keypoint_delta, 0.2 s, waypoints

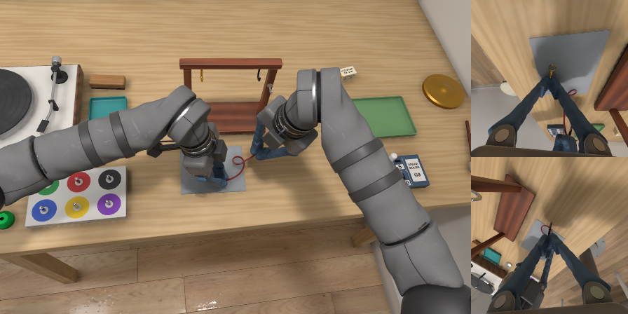R 116 646 353, -19 97 15, 72 24 -65, 0. L 35 728 318, 31 95 -4, 17 -1 99, 0. Camera 750, 9 88 46, 100 -10 0

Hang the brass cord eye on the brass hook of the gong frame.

R500500500497499503504501497 L497465496504498516499502517
